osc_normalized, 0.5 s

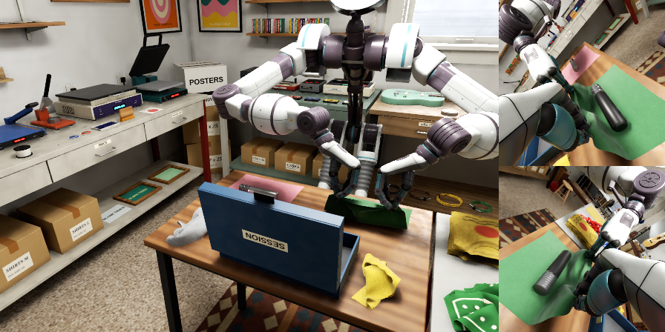R 663 111 909, 25 1 -97, 1 100 1, 0, tips 22 47 154, 32 63 155, 6 58 154. L 658 264 906, 25 1 -97, 1 100 1, 0, tips 21 -48 154, 31 -65 155, 6 -62 154. Base. Camera 1655 294 1456, -80 -42 -42, -45 89 -2

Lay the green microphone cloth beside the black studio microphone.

[-0.284, 0.004, -0.017, 0.002, -0.190, -0.005, 1.00, 0.000, 0.000, 0.000, 0.000, 0.000, 0.000, 0.000, 0.000, 0.000, -0.281, -0.004, -0.017, -0.006, -0.190, 0.001, 1.00, 0.000, 0.000, 0.000, 0.000, 0.000, 0.000, 0.000, 0.000, 0.000, 0.000, 0.000, 0.000]
